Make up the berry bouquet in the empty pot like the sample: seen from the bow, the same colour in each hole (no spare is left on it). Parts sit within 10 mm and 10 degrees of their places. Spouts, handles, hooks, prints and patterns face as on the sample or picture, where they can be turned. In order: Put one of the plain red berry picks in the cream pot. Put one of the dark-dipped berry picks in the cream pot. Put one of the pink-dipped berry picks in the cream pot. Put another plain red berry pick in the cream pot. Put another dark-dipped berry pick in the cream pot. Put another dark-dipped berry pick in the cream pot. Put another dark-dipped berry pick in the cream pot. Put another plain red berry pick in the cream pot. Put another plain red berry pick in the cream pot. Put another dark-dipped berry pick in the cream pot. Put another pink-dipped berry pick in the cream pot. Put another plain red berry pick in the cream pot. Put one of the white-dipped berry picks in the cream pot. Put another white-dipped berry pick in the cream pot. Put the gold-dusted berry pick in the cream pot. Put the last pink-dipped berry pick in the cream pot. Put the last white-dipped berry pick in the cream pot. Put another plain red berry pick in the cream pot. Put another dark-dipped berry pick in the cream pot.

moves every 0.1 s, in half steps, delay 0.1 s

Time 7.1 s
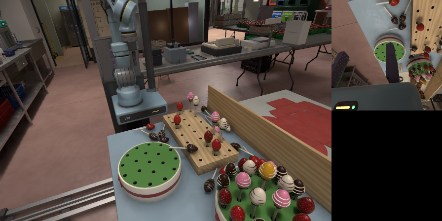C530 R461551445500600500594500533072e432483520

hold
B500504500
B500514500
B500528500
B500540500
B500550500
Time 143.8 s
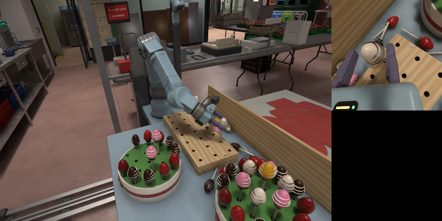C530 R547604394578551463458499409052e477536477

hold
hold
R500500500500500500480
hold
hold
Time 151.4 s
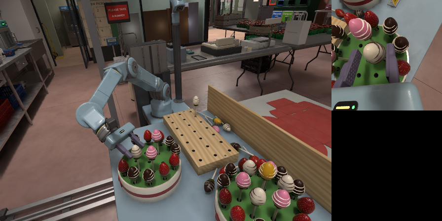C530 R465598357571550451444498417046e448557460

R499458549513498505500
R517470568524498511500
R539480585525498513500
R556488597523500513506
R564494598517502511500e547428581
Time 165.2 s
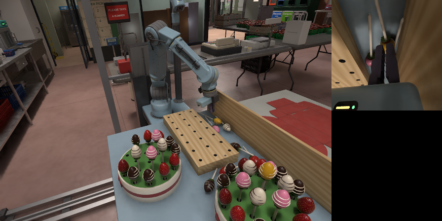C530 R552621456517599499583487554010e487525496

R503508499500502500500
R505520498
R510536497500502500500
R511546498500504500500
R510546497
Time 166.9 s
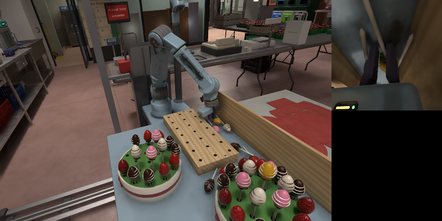C530 R554634455517599498584487552011e491530487

hold
hold
hold
R500484500
R498466499499500502500
R488446493499496504500e478486526
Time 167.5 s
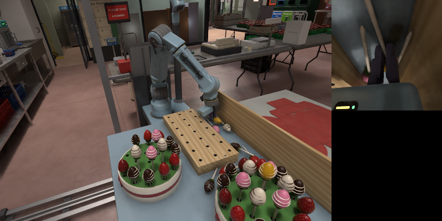C530 R554632455516599498584487552005e491530487

R475434482498488506500
R457436473497482509500
R441444470497476514500
R426468464499474515500
R416486461501474513500
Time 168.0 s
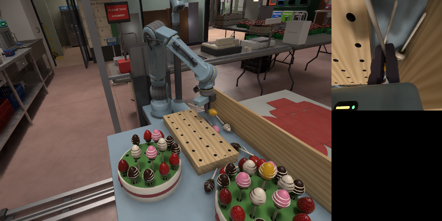C530 R542616449508600497576496565005e484525496

R424502463502476511500
R440512467503480510500
R462520477502488507500
R481522487501496503500
R493520495
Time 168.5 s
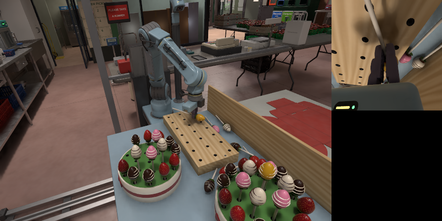C530 R526619440500600500564500577005e479526494

R499518497
R500514500
R500510500
hold
hold
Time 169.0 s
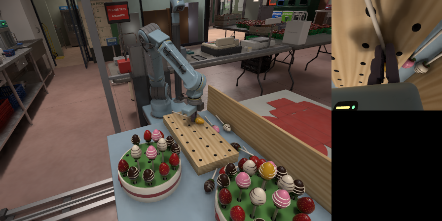C530 R525622440500600500564500577005e478528491

hold
R500500500500500500514
hold
hold
hold
hold
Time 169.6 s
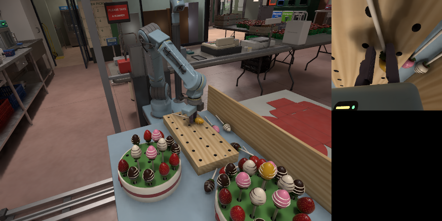C530 R525622440500600500564500577020e478528491

hold
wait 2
R504486506e495496507
R507470509
R506464507500504500500
R504466501500512500500
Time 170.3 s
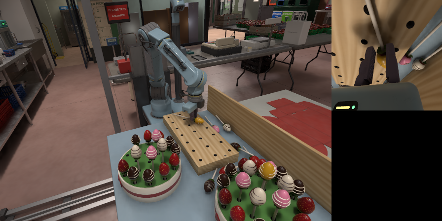C530 R526618441500600500564500577020e478527493

R503470497498526499500
R505476493498538499500
R505480491499548497500
R507482492497554497500
R505482491494558498500
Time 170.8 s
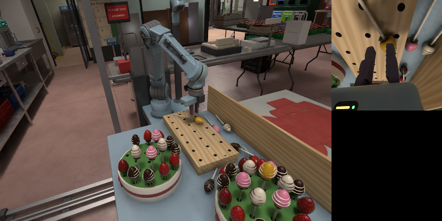C530 R528611440501600499586500551020e480525497

R504484489494558498500
R504484489495558496500
R502486488496558494500
R502486488494558493500
R500488487494558493530
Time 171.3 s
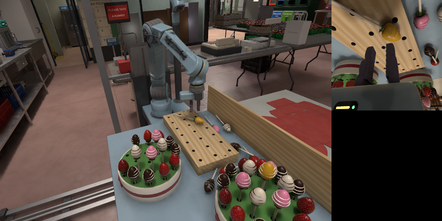C530 R528607437502600493600498498020e483523501

R500488489494558493500
R498490489496556494500
R498492489496558492500
R496494488496558492500
R495494490499558491500
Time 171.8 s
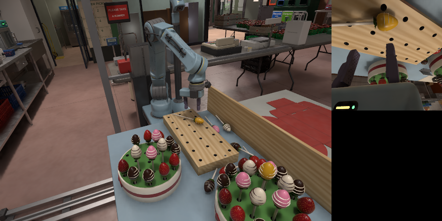C530 R528604433503599487583491446050e485522504

R495496490499558491500
R493498489499556491500
R493502489502558490500
R493504489503558491500e496504488
R495506490505556491500
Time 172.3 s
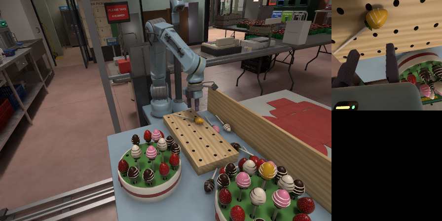C530 R527604430504599486541486410050e486522504

R495510492508556490500
R495514492510558491500
R494516493509558493500
R494516493509556493500
R493516495509556493500
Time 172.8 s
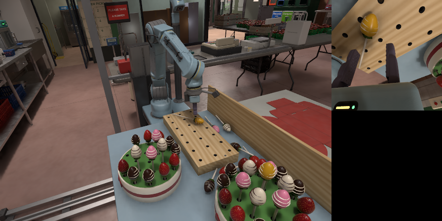C530 R525607428505599491486492401050e486524500

R495516496508556495500
R496514499506550496500
R496512499503546497500
R497512501503534497500
R499510502501522498500
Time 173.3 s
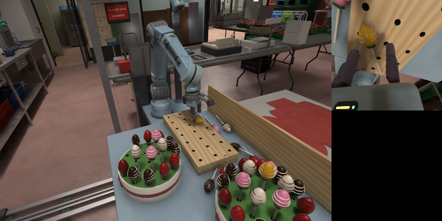C530 R524611427506600495441499419050e488525497

R500506500500510500500
hold
hold
hold
R504512508
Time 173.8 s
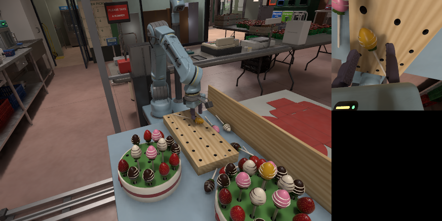C530 R524612428506600495436500423050e488525497

R510524514
R512534515
R509540510
R507534505
R505526504
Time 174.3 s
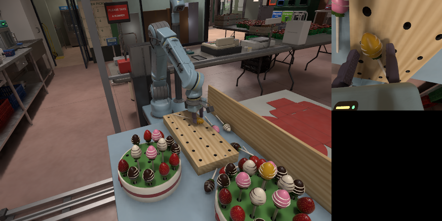C530 R526620430506600495436500423050e490526496

R506514507
R505508508
R504504506
hold
hold
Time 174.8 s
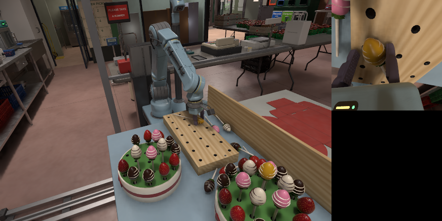C530 R527623432506600495436500423050e491526495

R500500500500500500482
hold
hold
hold
hold
hold
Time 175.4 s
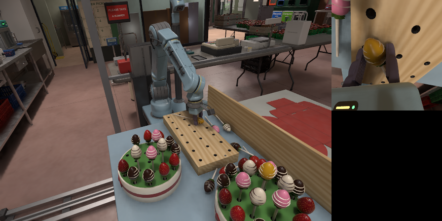C530 R527623432506600495436500423034e491526495

R500482500
R497464497499500497500
R490446488493500491500
R481432476485500482500
R471416464475500476500
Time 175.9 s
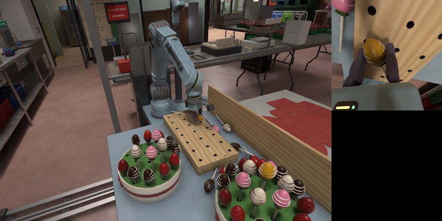C530 R526616431509599492436500423033e489525498

R463408456467498475500
R458408452462496477500
R452410450459494478500
R449412447459494478500
R446412444459492478500
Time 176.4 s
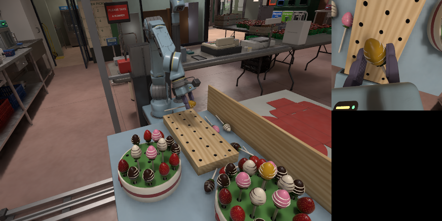C530 R516592419531588463437490423033e482520513

R444416443462490477500
R439420439462490475500
R436426436465490474500e465506474
R434434431470490472500
R428442424476490468500
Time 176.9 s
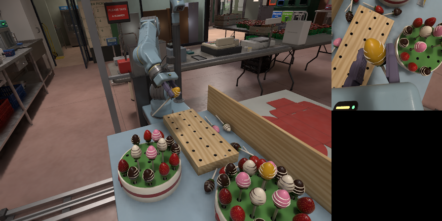C530 R500570403551561440439476424033e476520514

R432458424483492466500
R437480421491494460500
R441502418496498458500
R451528418497504456500
R464546425495506456500
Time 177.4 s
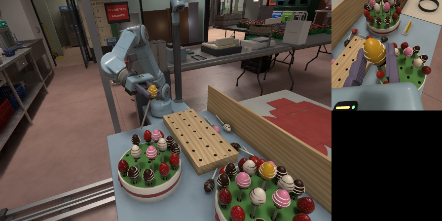C530 R480560382570531436436487424033e460528494

R475556440490508464500
R486554457484510473500
R498544476487508483500
R501534485493506491500e477522483
R501518496495502496500e484512492
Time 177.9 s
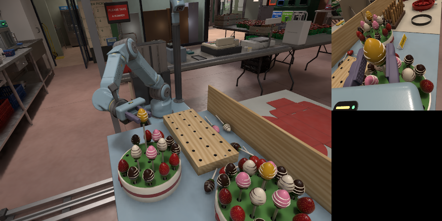C530 R474574367570503429429500430033e447541479

hold
R502500501
hold
hold
R503504499
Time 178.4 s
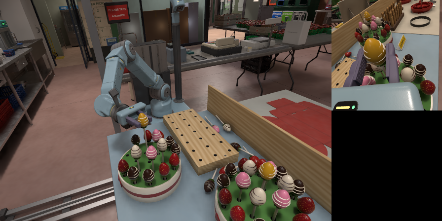C530 R474576366570500428428500430033e445542478

R501508498503500499500
R501510498
R500510500
R500512500
R500512500
